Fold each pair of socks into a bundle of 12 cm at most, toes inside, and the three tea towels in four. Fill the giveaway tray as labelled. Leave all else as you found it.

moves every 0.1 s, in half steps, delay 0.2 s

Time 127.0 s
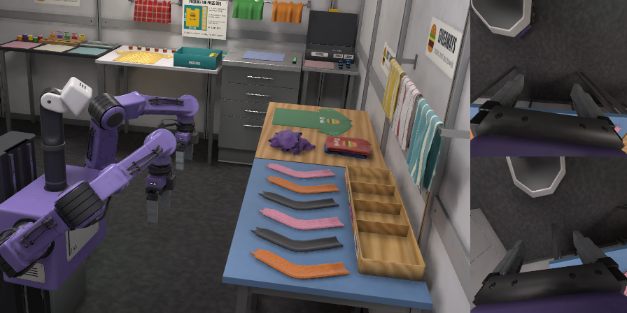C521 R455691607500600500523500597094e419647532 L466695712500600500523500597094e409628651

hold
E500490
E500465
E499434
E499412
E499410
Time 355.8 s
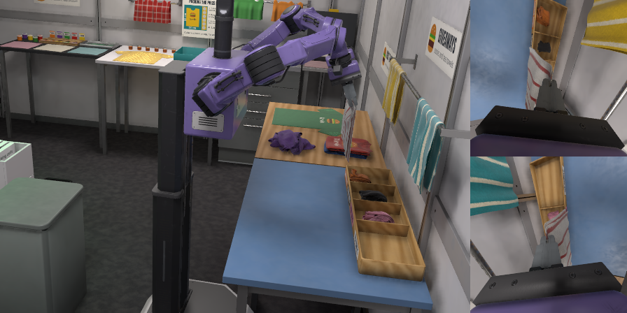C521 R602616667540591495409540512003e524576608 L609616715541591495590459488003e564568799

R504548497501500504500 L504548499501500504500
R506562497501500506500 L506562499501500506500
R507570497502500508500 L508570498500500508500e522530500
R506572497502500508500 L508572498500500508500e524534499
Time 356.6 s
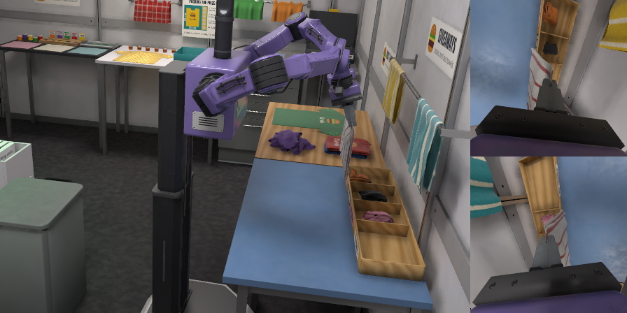C521 R604634666535594496407535512003e527581607 L611634715535594496593465488003e569575798

R506572497501500506500 L508574498500500508500
R507572497502500508500e520532500 L508572500
R508572498e523532502 L508572500499500506500
R508570498501500506500e523532504 L508572498501500506500
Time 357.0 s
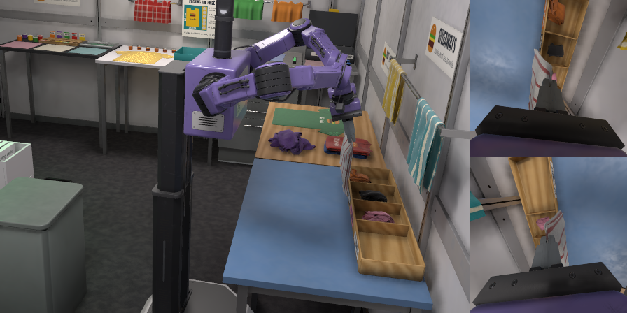C521 R605649665530595496406531513003e532587606 L612649714530595496594469487003e574582797

R508570498501500506500e521530504 L508572498501500506500
R508570498501500506500e522530506 L508570498501500506500
R508566498501500506500e520528506 L508566498501500506500
R506558501e518524507 L506558499
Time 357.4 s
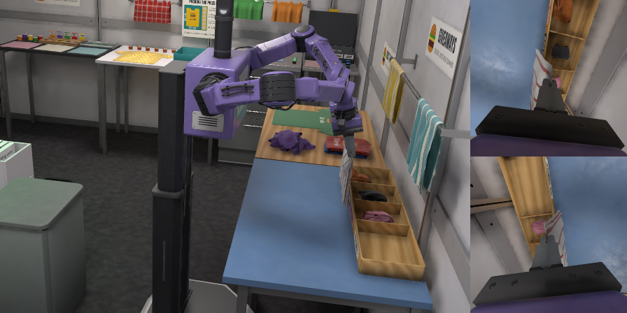C521 R607662665526596496405527513003e536593607 L614662714527596496595473487003e577588795

R506544499500500502500e511520502 L504544499501500504500
R502532500500500502500 L504532501
R500518500
L500508500
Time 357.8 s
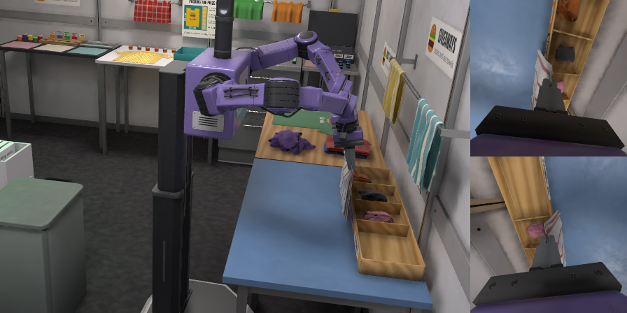C521 R608670665524597497404525513003e538596608 L615670714524597497596475487003e579592793

hold
hold
hold
R498508498 L498508500
R496518499 L496518503
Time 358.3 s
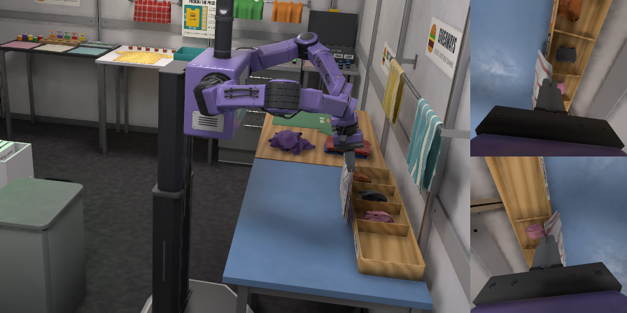C521 R608672665524597497404524513003e538597608 L615672714524597497596476487003e579593792

R492534500 L493532503
R488542500500500498500 L487542505500500498500
R480544502499500494500 L478544504499502494500e503516507
R472540501498500490500 L471540506498502490500e503516506
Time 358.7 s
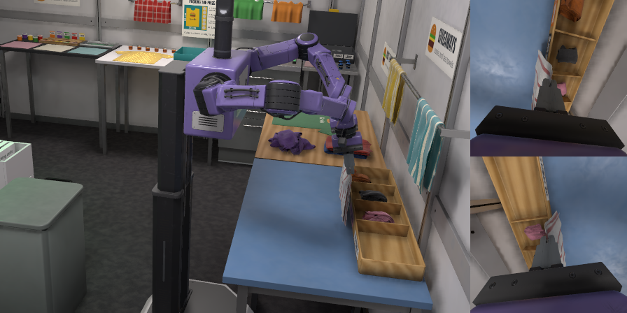C521 R607676665524597497404524513003e539598608 L614676714524597497596476487003e580595792

R464534505498500488500 L466534504498500490500
R460532506498500488500e487516484 L460532506498500490500
R460532506498500488500e487518484 L460532506498500488500
R462532505498500490500 L460532506498500488500
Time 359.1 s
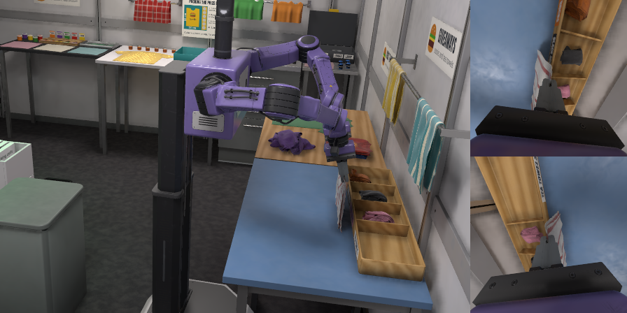C521 R603682665529596496405529513003e538600606 L610682715529596496595471487003e580596793

R463534507498500490500 L462534505498500488500
R463534507500500488500 L464534505498500488500
R463534507499500486500 L465534507498500488500
R464534505497500486500 L465534507498500488500
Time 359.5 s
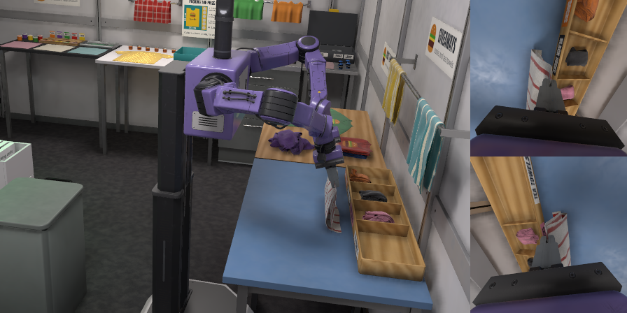C521 R596688666535593495407535513003e536603604 L603688716535593495592464487003e580597793

R464536505498500488500 L464534505498500488500
R464536505498500488500 L464534505497500486500e507522482
R464534505498500488500 L462534505499500486500e508524480
R462534505497500486500e497536494 L462534505499500486500
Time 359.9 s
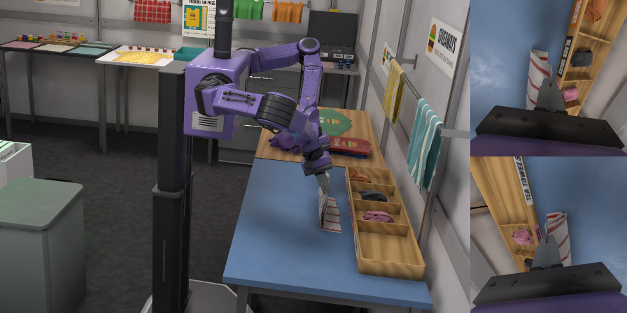C521 R589695667543590494411544512003e535607603 L596695717543590493589456488003e581600790

R462534505497500486500 L462534505497500486500
R462534505499500486500 L464534505497500486500
R464534505497500486500 L464534505497500486500
R464532505497500486500 L465534507499500486500
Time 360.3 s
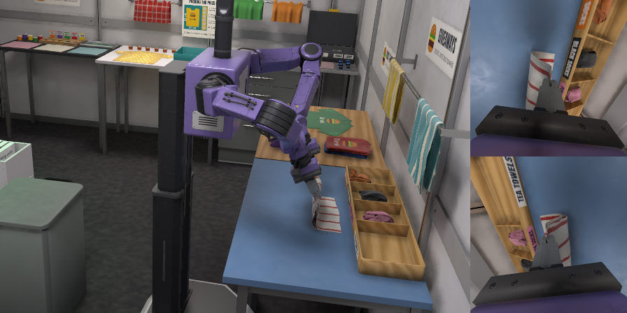C521 R582702668550586493415551512003e534613602 L589701718551586493585449488003e583605785

R464534505497500486500 L463534507499500486500
R463532507499500486500 L463532507497500486500
R463534507497500484500 L462532505497500486500
R463532507497500484500 L462532505497500486500e498548468
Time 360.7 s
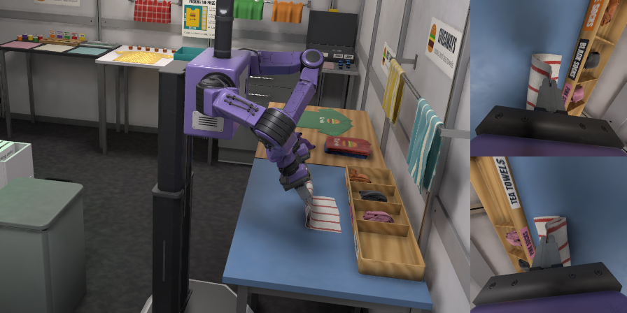C521 R576708669558581492419558511003e535620602 L583707719558581492580442489003e583611779

R462532505497500486500 L464532505499500484500e498552466
R462532505499500486500 L463532507499500484500
R462530505499500486500 L462532505497500486500
R460532506497500486500 L460532506497500486500
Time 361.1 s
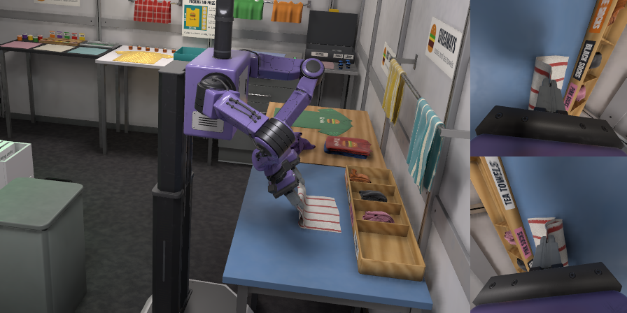C521 R569713670565576491425565510003e535628604 L576713720565576491575435490003e583619773

R460530506497500486500 L460530506497500486500
R460530506497500486500 L461530508499500486500
R463526507498498488500e506538521 L465526507498500488500
R469524506498500490500e517528527 L466524504498500490500
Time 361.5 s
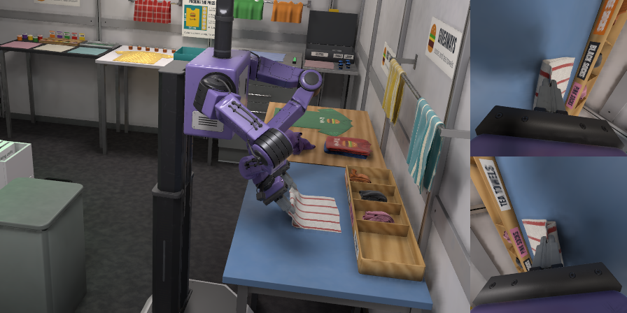C521 R562719671571570490431572510003e534637606 L569719721571570490569428491003e581629767

R474518505498500492500e519518527 L474518503498500492500
R482514503499500494500e514514520 L480514504
Re506508511
R494502501 L496502501500500498500
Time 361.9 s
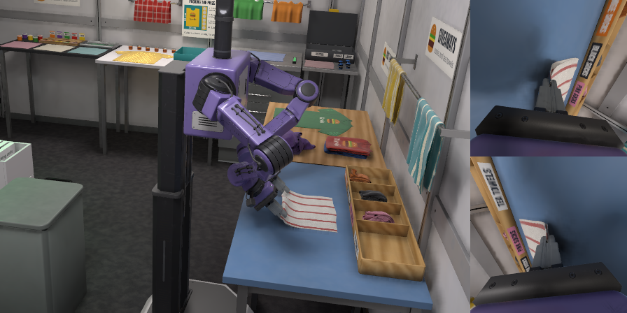C521 R557723672575565490435576509003e537641611 L564723721575565489565424491003e578637764

R498500498
hold
hold
hold
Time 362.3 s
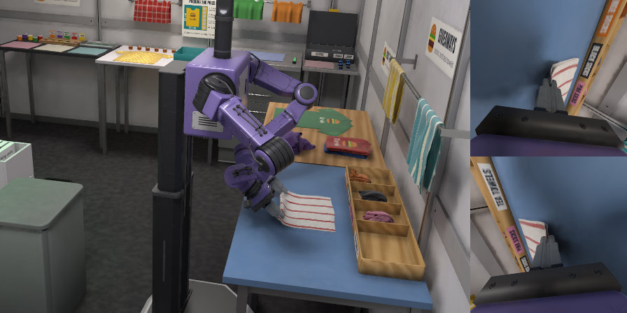C521 R556724671576565490436576509003e537642611 L563723722576564489564423491003e578638764

R502500502500500500513e507498507 L500500500500500500513
R502498502e512494510
Re517492515
R496498501 L498500502
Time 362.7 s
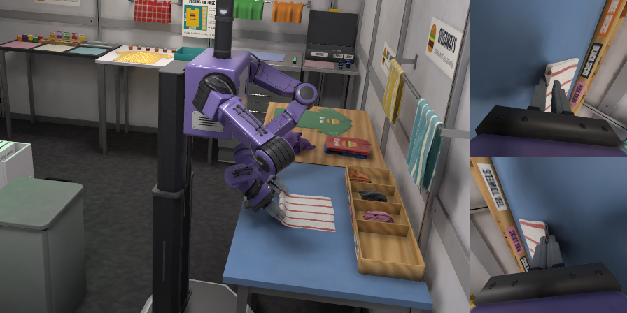C521 R556724672576564490436576509016e538641612 L563723722576564489564423491016e578638764

R492498502e510498512 L490498502
R486496503e510498510 L484496503
R478494502e507504513 L476494503
R470492504e507506513 L472492503
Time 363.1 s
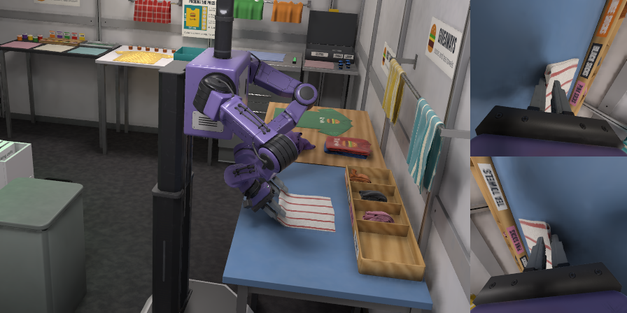C521 R555723672576565490436576509016e540640614 L562723722576564489564423491016e578638764

R466488504e507506513 L468488504
R469486506500502500514e511504514 L469486506500500500514
R478486504501502504500 L478486504501500504500
R490490502502500512500 L491488504502500512500
